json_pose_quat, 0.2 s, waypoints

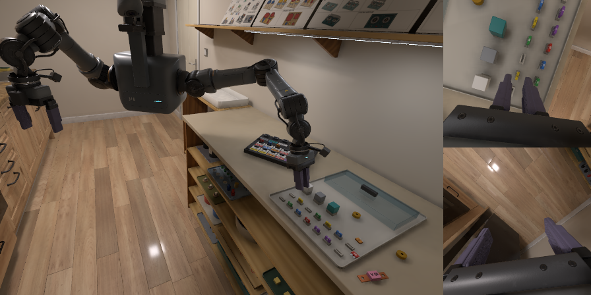R 565 -113 279, 0 0 -100, 0 100 0, 94. L 435 730 81, 25 22 -94, 67 -74 0, 22. Base. Camera 1123 502 572, -88 -9 -47, -13 99 5
{"right": {"position": [0.565, -0.113, 0.279], "rotation": [0.000, 0.000, -1.000, 0.001], "gripper": 0.094}, "left": {"position": [0.435, 0.730, 0.081], "rotation": [0.061, -0.919, -0.355, -0.158], "gripper": 0.022}, "base": [0.000, 0.000, 0.000]}

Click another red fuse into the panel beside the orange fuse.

{"right": {"position": [0.566, -0.113, 0.279], "rotation": [0.000, 0.000, -1.000, 0.000]}, "left": {"position": [0.480, 0.735, 0.077], "rotation": [0.065, -0.923, -0.333, -0.180]}}
